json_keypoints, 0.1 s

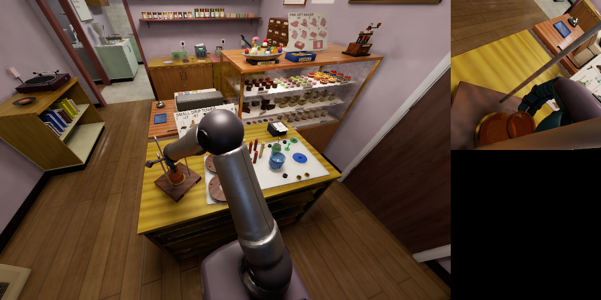R 598 244 137, 0 0 -100, 97 26 0, 37, tips 16 20 124, 24 71 125, 6 73 125, -10 42 56, -22 42 51. Base. Camera 21 130 773, 68 -22 -70, -30 -95 0
{"arm": {"points": [598.4, 244.1, 256.7, 570.8, 236.2, 136.7, 625.8, 251.1, 136.6], "thumb": [15.6, 20.1, 124.2], "index": [24.0, 70.8, 125.2], "middle": [6.4, 73.4, 125.4], "ring": [-10.4, 42.3, 55.9], "little": [-21.9, 41.7, 51.0]}, "base": [0.0, 0.0, 0.000]}

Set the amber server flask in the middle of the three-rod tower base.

{"arm": {"points": [597.4, 244.7, 252.2, 577.9, 238.4, 132.1, 618.5, 249.3, 132.3], "thumb": [16.7, 40.6, 119.7], "index": [22.8, 61.8, 123.3], "middle": [6.2, 63.3, 122.6], "ring": [-10.6, 42.5, 55.5], "little": [-21.2, 40.9, 51.8]}}
